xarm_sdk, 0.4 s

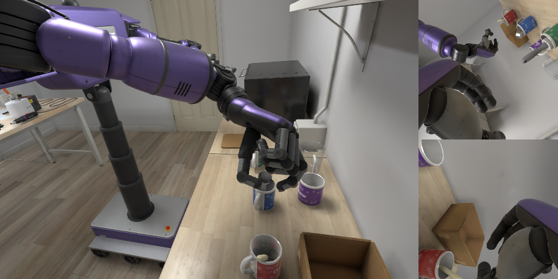R 912 -549 1103, -1 -72 -70, 100 -7 6, 17, tips 29 51 196, 29 113 198, 11 76 130, -17 70 115, -37 68 104. L 734 100 1261, 100 0 -1, 0 100 0, 60, tips 27 -39 218, 41 -125 219, 11 -125 219, -17 -70 116, -37 -68 104. Camera 891 -961 1482, -24 84 -48, 97 22 -10
right.set_servo_cartesian([912.2, -548.8, 1103.1, 175.3, 45.5, 82.5])
right.set_gripper_position(88)
right.move_thumb(28.9, 51.2, 195.8)
right.move_index(29.4, 113.1, 198.1)
right.move_middle(11.0, 76.3, 129.9)
right.move_ring(-17.1, 70.5, 115.3)
right.move_little(-37.2, 68.3, 104.1)
left.set_servo_cartesian([734.3, 100.2, 1260.8, -158.4, 89.6, -158.4])
left.set_gripper_position(302)
left.move_thumb(26.5, -38.9, 218.2)
left.move_index(41.4, -124.6, 219.2)
left.move_middle(10.9, -125.0, 219.4)
left.move_ring(-17.2, -70.4, 115.6)
left.move_little(-37.1, -68.3, 104.3)

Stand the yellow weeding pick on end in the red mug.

right.set_servo_cartesian([913.1, -539.0, 1136.9, 176.2, 45.6, 82.8])
right.set_gripper_position(87)
right.move_thumb(28.9, 51.0, 195.9)
right.move_index(29.9, 112.1, 197.9)
right.move_middle(10.9, 76.7, 130.4)
right.move_ring(-17.2, 70.4, 115.3)
right.move_little(-36.8, 68.9, 103.5)
left.set_servo_cartesian([735.2, 100.2, 1260.4, -167.5, 89.6, -167.6])
left.set_gripper_position(301)
left.move_thumb(26.4, -38.3, 218.1)
left.move_middle(10.9, -125.1, 219.4)
left.move_ring(-17.4, -71.1, 115.0)
left.move_little(-36.8, -68.4, 104.0)
